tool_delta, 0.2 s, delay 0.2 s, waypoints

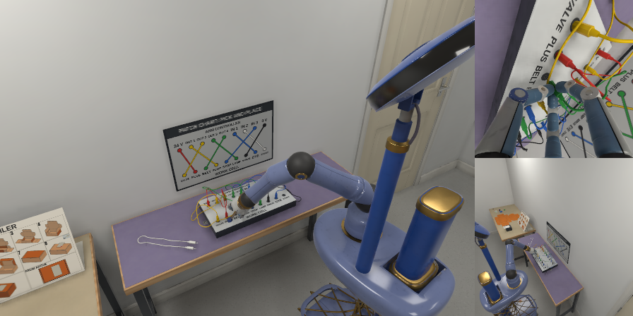R -68 1070 1105, -27 78 57, -34 -63 70, 6, tips 0 -8 144, 12 5 146, -12 4 146. Base. Camera 1157, -3 57 82, 100 6 0

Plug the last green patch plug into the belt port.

R500496505500500500494t500502499i492498496m508497496 B500500500
